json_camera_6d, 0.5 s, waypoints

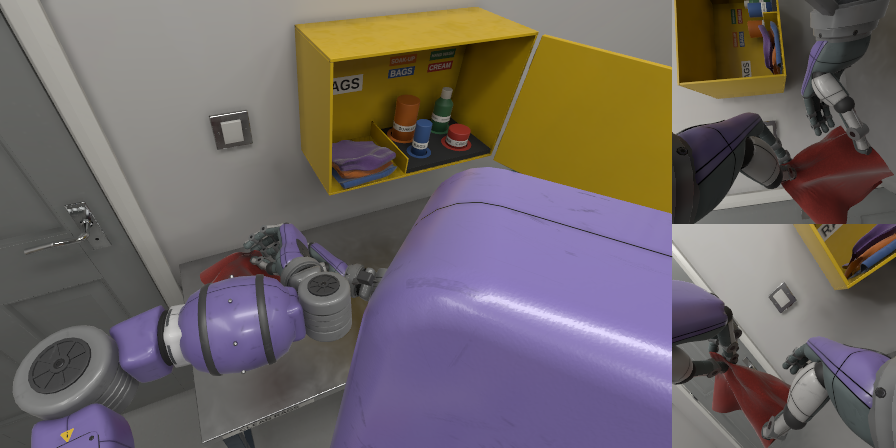R -112 99 721, -94 33 2, -26 -78 57, 82, tips 15 -1 124, 21 95 125, 4 95 125, -12 96 122. L -139 54 643, -83 10 55, -27 79 -55, 0, tips 18 -36 125, 21 -50 126, 9 -51 126, -13 -47 122. Base. Camera 824, 2 -71 -70
{"right": {"position": [-0.112, 0.099, 0.721], "rotation": [-0.203, -0.534, -0.821, -0.257, -0.780, 0.570], "gripper": 0.082, "thumb": [0.015, -0.001, 0.124], "index": [0.021, 0.095, 0.125], "middle": [0.004, 0.095, 0.125], "ring": [-0.012, 0.096, 0.122]}, "left": {"position": [-0.139, 0.054, 0.643], "rotation": [0.493, 0.601, 0.629, -0.267, 0.793, -0.548], "gripper": 0.000, "thumb": [0.018, -0.036, 0.125], "index": [0.021, -0.050, 0.126], "middle": [0.009, -0.051, 0.126], "ring": [-0.013, -0.047, 0.122]}, "base": [0.000, 0.000, 0.000]}

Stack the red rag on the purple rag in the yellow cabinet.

{"right": {"position": [-0.120, 0.103, 0.721], "rotation": [-0.204, -0.532, -0.822, -0.257, -0.781, 0.569], "gripper": 0.082, "thumb": [0.015, -0.001, 0.124], "index": [0.021, 0.096, 0.125], "middle": [0.004, 0.095, 0.125], "ring": [-0.012, 0.095, 0.121]}, "left": {"position": [-0.139, 0.054, 0.642], "rotation": [0.493, 0.601, 0.629, -0.267, 0.793, -0.548], "gripper": 0.000, "thumb": [0.021, -0.077, 0.103], "index": [0.018, -0.024, 0.112], "middle": [0.005, -0.039, 0.118], "ring": [-0.013, -0.047, 0.122]}, "base": [0.000, 0.000, 0.000]}
